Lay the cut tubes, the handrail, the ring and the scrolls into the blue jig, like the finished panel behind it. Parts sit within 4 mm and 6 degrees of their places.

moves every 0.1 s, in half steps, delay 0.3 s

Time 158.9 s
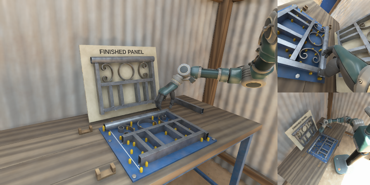C517 R544581450499600499406498465044t515519625i524579625m506577625r490540566l479539559e639529426

R577500583502488499500t500501500i500498500m500498500r500499500
R577500583502488499500t501511498i500492499m500493499r500500498l500500499
R576500581502488499500t500502500i500498500m500499500r500501500l500499500
R576498581502488499500t500508498i500497499m500497499r500501499
R575498580502488499500t499495501i500502501m500503501r500500501l500500501
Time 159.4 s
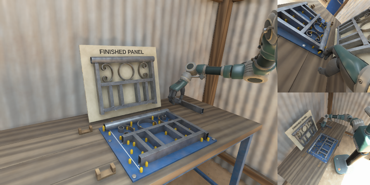C517 R565581473498600499411497454032t515523624i524571625m506570625r490540566l479539559e640524428

R565500569502488499500
R551502552501490497500m500502501
R531504528
R515504510
R506504499
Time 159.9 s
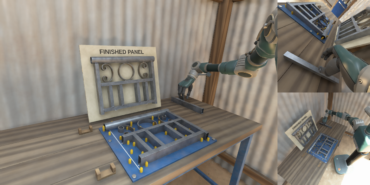C517 R582582492497600499416497445032t515523624i524571626m506571625r490540566l479539560e631519435

hold
hold
hold
hold
hold
R501498493
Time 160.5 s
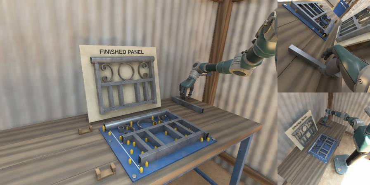C517 R584583494498600499417498445033t515523624i524571626m506571625r490540566l479539560e628519436

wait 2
R502498495
R501506493
R500518491
R501530493
R502536495
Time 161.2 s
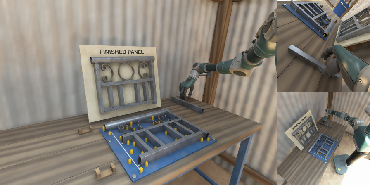C517 R584583494498600499417498445033t515523624i524571626m506571625r490540566l479539560e629519436

R502530495
R502518495
R502506495
hold
hold
